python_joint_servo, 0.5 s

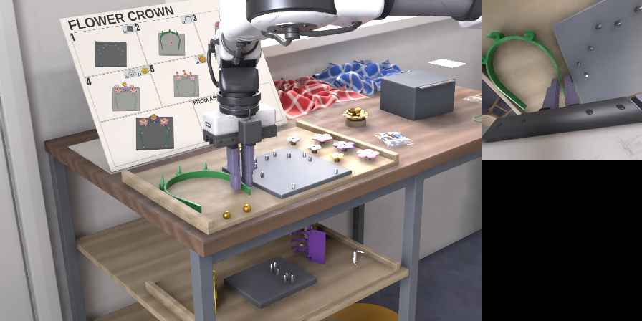R joints -61 98 110 108 89 69 -24, 705 91 24, 0 2 -100, -36 -93 -1, 11. Torso joints 622. Camera 6 875 469, 62 -70 -36, -76 -65 -4
arm.servo_j([-1.068, 1.708, 1.924, 1.879, 1.555, 1.204, -0.415])
arm.gripper.move(0.011)
torso.move(0.622)

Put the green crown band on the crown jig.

arm.gripper.move(0.000)
